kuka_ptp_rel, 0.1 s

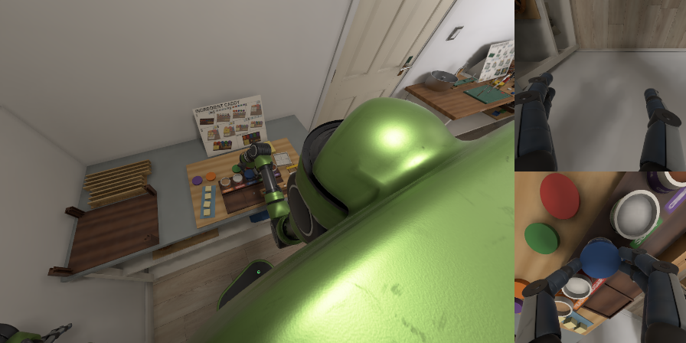R joints 29 3 103 27 -78 134, 495 -396 80, -1 -2 -100, -95 -31 2, 50, tips 0 -34 144, 12 33 146, -12 32 146. L joints 35 10 95 -39 -111 -75, 407 530 84, 11 8 -99, -86 50 -6, 126, tips 0 75 145, 12 -74 147, -12 -74 147. Torso joints 676. Base. Head -45 55. Camera 84 -50 871, 40 -40 -82, -70 -71 0

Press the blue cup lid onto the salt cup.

R: PTP_REL {A1 0.02, A2 -0.04, A3 0.21, A4 0.00, A5 -0.14, A6 0.05}
R: GRIP(56.9)
R: SET_thumb({thumb_x 0.0, thumb_y -4.0, thumb_z 0.1})
R: SET_index({index_x 0.0, index_y 4.0, index_z 0.1})
R: SET_middle({middle_x 0.0, middle_y 4.0, middle_z 0.1})
